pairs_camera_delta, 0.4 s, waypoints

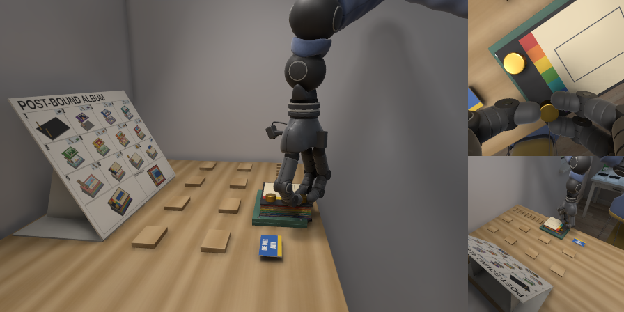R 139 96 664, 2 97 23, 70 -17 69, 8, tips 0 -17 158, 15 15 159, -15 14 159. Base. Camera 295, -1 -97 -23

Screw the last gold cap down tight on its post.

position x=-1 y=+0 z=+2 rotation rx=+1.0 ry=+42.9 rz=+10.0 grip=-8 thumb thumb_x=+0 thumb_y=+10 thumb_z=-5 index index_x=+0 index_y=-9 index_z=-4 middle middle_x=+0 middle_y=-8 middle_z=-4 | base forward=+0 left=+0 turn_left=+0.0
